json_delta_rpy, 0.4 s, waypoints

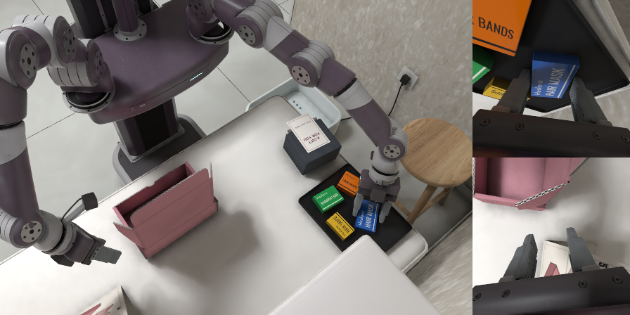R 426 -354 879, 20 37 -91, 91 28 31, 44. L 694 249 723, 32 -31 -90, 81 58 9, 59. Base. Camera 781 -297 1754, -37 31 -88, 61 80 2

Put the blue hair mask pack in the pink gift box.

{"right": {"position": {"x": 0.0, "y": 0.2, "z": 0.1}, "rotation": {"roll": 0.1, "pitch": 0.0, "yaw": 0.0}}, "left": {"position": {"x": 0.1, "y": -0.4, "z": -0.6}, "rotation": {"roll": 0.0, "pitch": -0.1, "yaw": 0.0}, "grip": 0.56}}
